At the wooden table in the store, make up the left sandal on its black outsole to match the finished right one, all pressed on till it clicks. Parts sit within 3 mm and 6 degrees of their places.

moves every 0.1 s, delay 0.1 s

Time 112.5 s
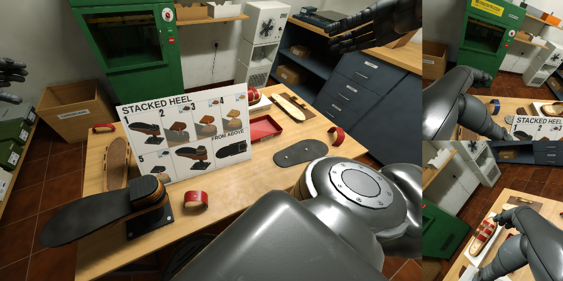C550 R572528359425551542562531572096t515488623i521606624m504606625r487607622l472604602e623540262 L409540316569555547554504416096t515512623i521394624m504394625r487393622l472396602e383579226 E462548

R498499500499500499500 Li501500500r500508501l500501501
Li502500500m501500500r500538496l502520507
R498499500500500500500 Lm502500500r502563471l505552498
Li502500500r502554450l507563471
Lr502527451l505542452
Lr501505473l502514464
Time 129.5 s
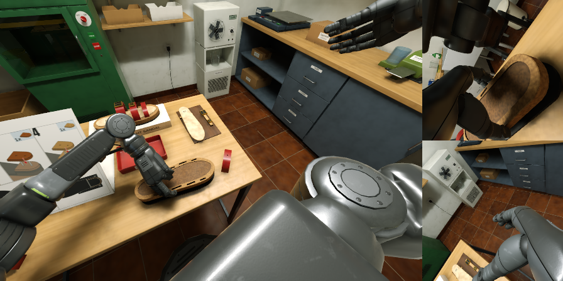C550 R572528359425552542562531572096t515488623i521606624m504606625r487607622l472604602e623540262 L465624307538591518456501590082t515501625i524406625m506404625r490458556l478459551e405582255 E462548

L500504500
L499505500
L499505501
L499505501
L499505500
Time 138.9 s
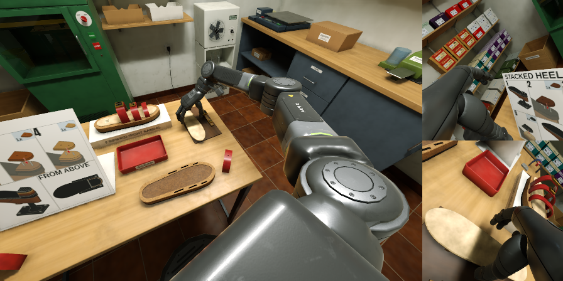C550 R479626387497600498412496452082t515499625i524595625m506595625r490540566l478539559e551566347 L361552274461591515585542466096t515512623i524394624m507394625r490460566l478461560e374546188 E462548

R501516500500499500500
R501513500
R501508499
hold
hold
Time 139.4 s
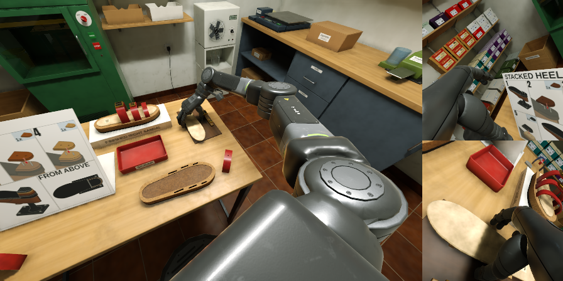C550 R479632388497600498413496452082t515499625i524595625m506595625r490540566l478539559e549569347 L361552274461591515585541466096t515512623i524394624m507394625r490460566l478461560e374546188 E462548

hold
Rt500505500i500495500m500494500
R500499500t500511500i500489500m500489500
Rt500511500i500488500m500488500
Rt500510500i500490500m500494500
Rt500503500i500499500m500499500
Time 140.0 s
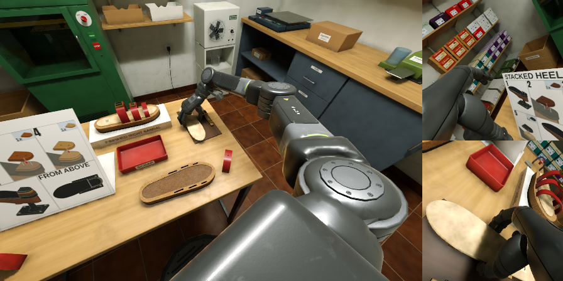C550 R479632388497600498413496452063t515507625i524585626m506584625r490540566l478539559e549569347 L361552274461591515585541466096t515512623i524394624m507394625r490460566l478461560e374546188 E462548

Rt500509500i499498500m500498499r500500497l500501498
Rt501514499i499495500m500495499l501500497
Rr500500497l501501497
Rt501514499i500491500m500492499r500500497l501501498
Rm500491499l501501498
R500497499r500500497l500500498
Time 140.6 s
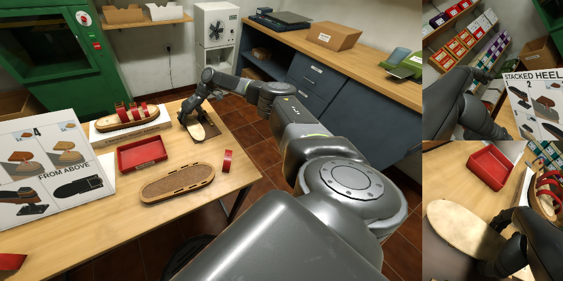C550 R479632388497600498413496452061t515509625i524585626m506584625r490540562l479540556e549569347 L361552274461591515585541466096t515512623i524394624m507394625r490460566l478461560e374546188 E462548

R500495499t501514499m500492499l500500498
R501491499t501515499m500493499r500501497l500500498
R501488499
R501486499r500501498l500501498
R500486499e502491502
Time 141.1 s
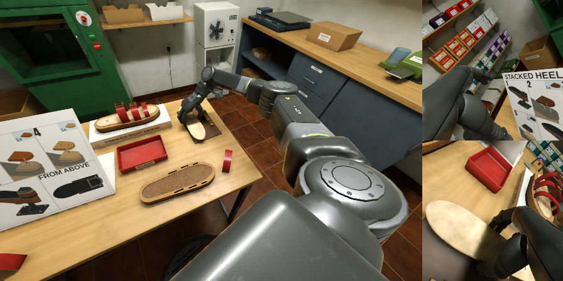C550 R479629388497600498413496452061t515509624i524585626m506584625r490541558l479540553e550567347 L361552274461591515585542466096t515512623i524394624m507394625r490460566l478461560e374546188 E462548

R500489499 Le500497498
Rr500501499l500501499
hold
hold
R500489495500498500500r499501499
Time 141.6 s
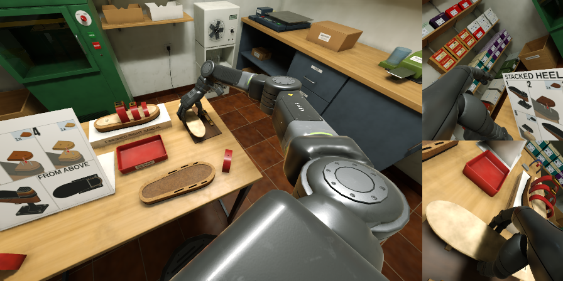C550 R479625388497600498413496452061t515509624i524585626m506584625r490542556l478542551e550565347 L361551274461591515585542466096t515512623i524394624m507394625r490460566l478461560e374544188 E462548

R500479489500495500500
R499470477500487500500
R498469464500480500500
R497470455500474500500
R497473450500472499500e503489500
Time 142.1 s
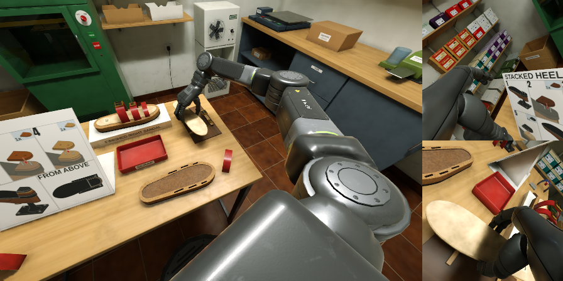C550 R478613375497600498427497432061t515509624i524585626m506584625r489543556l478542551e554560347 L361551274461591515585542466096t515512623i524394624m507394625r490460566l478461560e374544188 E462548

R497476447499470499500e498489501
R497480445499469499500
R496484444499468500500
R496486444499469500500
R496489444499469499500
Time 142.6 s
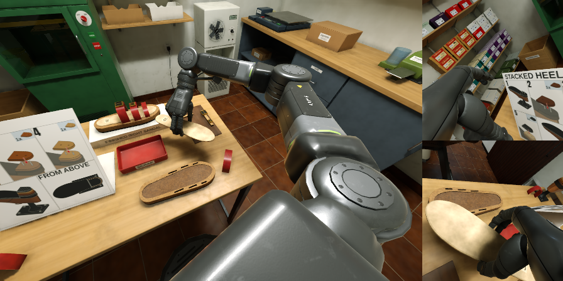C550 R477604348499600497471497404061t515509624i524585626m506584625r489543556l478542551e552557348 L361552274461591515585541466096t515512623i524394624m507394625r490460566l478461560e374544188 E462548

R497493445500469499500e481497502
R497499444500468500500e476498502
R497504444499469500500
R497514447499471499500
R497523452499473499500 L501498500
